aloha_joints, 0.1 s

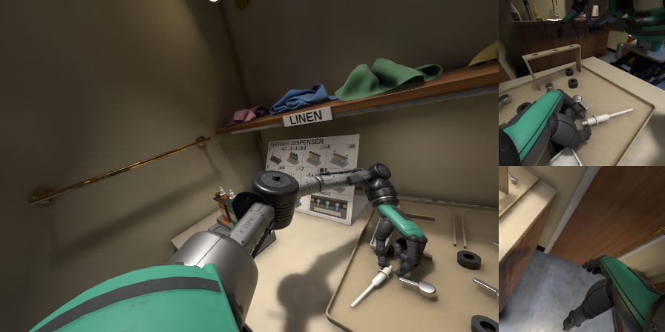R joints 37 54 -10 144 47 -101 46, 448 -217 94, 0 0 -100, 100 1 0, 96, tips 15 -12 123, 21 106 124, 4 106 125, -13 107 122, -28 104 102. L joints 109 45 -114 50 147 -103 -76, 517 315 24, -57 -3 -82, -2 100 -2, 10, tips 15 -29 124, 15 -64 125, 7 -44 74, -10 -40 66, -21 -39 60. Torso joints 122. Base. Head 67 9. Camera 176 86 438, 32 91 -27, 88 -39 -27
[1.902, 0.790, -1.981, 0.876, 2.560, -1.792, -1.329, 0.11, 0.015, -0.029, 0.124, 0.015, -0.064, 0.125, 0.007, -0.044, 0.074, -0.010, -0.040, 0.066, -0.021, -0.039, 0.060, 0.648, 0.949, -0.171, 2.510, 0.823, -1.769, 0.811, 1.00, 0.015, -0.012, 0.123, 0.021, 0.106, 0.124, 0.004, 0.106, 0.125, -0.013, 0.107, 0.122, -0.028, 0.104, 0.102, 0.122, 0.000, 0.000, 0.000, 1.169, 0.166]

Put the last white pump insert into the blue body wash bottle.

[1.903, 0.791, -1.982, 0.878, 2.559, -1.791, -1.328, 0.05, 0.015, -0.034, 0.124, 0.015, -0.059, 0.125, 0.006, -0.044, 0.075, -0.010, -0.040, 0.066, -0.021, -0.039, 0.060, 0.648, 0.949, -0.171, 2.510, 0.823, -1.768, 0.811, 1.00, 0.015, -0.012, 0.123, 0.021, 0.106, 0.124, 0.004, 0.106, 0.125, -0.013, 0.107, 0.122, -0.028, 0.104, 0.102, 0.122, 0.000, 0.000, 0.000, 1.168, 0.166]
